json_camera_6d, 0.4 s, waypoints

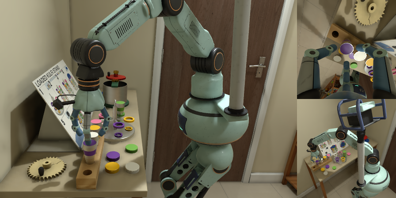R -180 110 722, -6 94 33, -11 -33 94, 56, tips 0 -36 147, 32 18 146, -31 18 146. Base. Camera 1292, 7 -94 -33
{"arm": {"position": [-0.180, 0.110, 0.722], "rotation": [-0.992, -0.026, -0.121, -0.105, -0.333, 0.937], "gripper": 0.056, "thumb": [0.000, -0.036, 0.147], "index": [0.032, 0.018, 0.146], "middle": [-0.031, 0.018, 0.146]}, "base": [0.000, 0.000, 0.000]}

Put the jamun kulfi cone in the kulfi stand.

{"arm": {"position": [-0.185, 0.141, 0.734], "rotation": [-0.992, -0.029, -0.122, -0.106, -0.328, 0.939], "gripper": 0.056, "thumb": [0.000, -0.037, 0.147], "index": [0.032, 0.018, 0.146], "middle": [-0.032, 0.018, 0.146]}, "base": [0.000, 0.000, 0.000]}
